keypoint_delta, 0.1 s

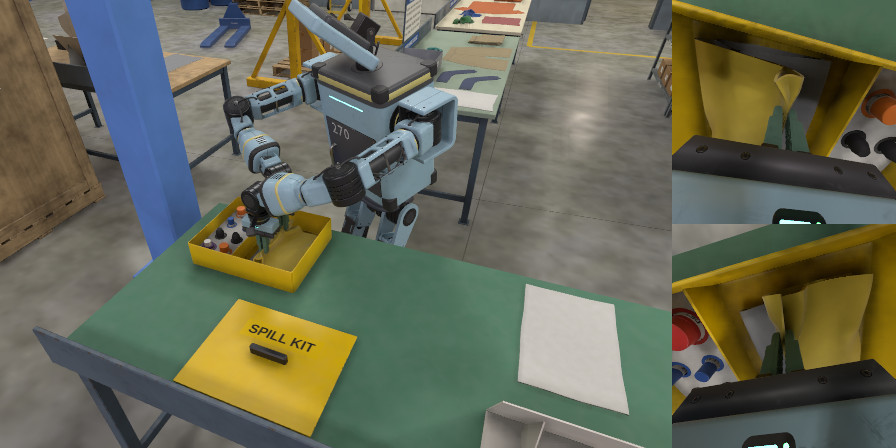R -193 921 1246, 1 100 1, 92 0 -39, 6. L -247 922 1123, 0 100 1, -92 0 39, 7. Base. Camera 996, -1 59 81, 100 1 0

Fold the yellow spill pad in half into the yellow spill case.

R489512505504500498495500501 L489512505504500498496500501 B500500500
